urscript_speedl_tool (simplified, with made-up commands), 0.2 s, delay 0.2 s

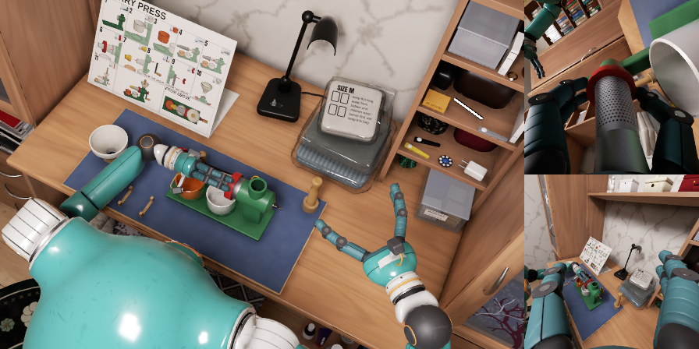R 251 927 528, -37 7 93, 90 -20 38, 126, tips 0 -75 146, 12 74 147, -12 74 147. L 27 1307 805, 90 1 -43, 22 86 47, 64, tips 0 41 145, 12 -39 146, -12 -40 146. Base. Camera 1442, 7 84 54, 100 -8 0

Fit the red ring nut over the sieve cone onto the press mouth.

right: speedl(in_tool([0.000, 0.000, 0.000, 0.00, 0.00, 0.00]), a=5)
right: rq_move(0)
right: set_thumb([0.000, 0.000, 0.000])
right: set_index([0.000, 0.000, 0.000])
right: set_middle([0.000, 0.000, 0.000])
left: speedl(in_tool([0.000, 0.005, -0.002, 0.00, 0.00, 0.00]), a=5)
left: rq_move(109)
left: set_thumb([0.000, 0.116, 0.015])
left: set_index([0.000, -0.087, 0.009])
left: set_middle([0.000, -0.095, 0.011])
set_base([0.000, 0.000, 0.00])
